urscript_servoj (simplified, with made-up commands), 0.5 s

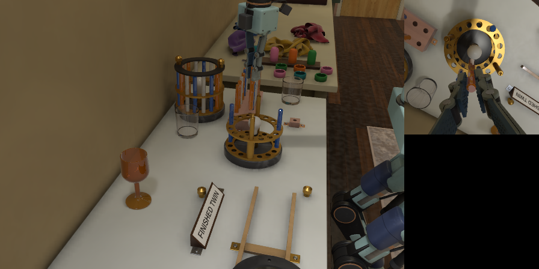R joints -10 19 1 96 -1 65 -38, 506 91 269, 1 -1 -100, -76 65 -1, 12. Torso joints 321. Base. Camera 371 1114 669, 23 -83 -51, -96 -27 0
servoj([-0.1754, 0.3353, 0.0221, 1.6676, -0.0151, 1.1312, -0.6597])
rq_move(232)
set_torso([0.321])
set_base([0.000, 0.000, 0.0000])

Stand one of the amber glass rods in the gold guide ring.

servoj([-0.2729, 0.2492, 0.0602, 1.9036, -0.0205, 0.9929, -0.4775])
rq_move(255)
set_base([0.000, 0.000, -0.0001])
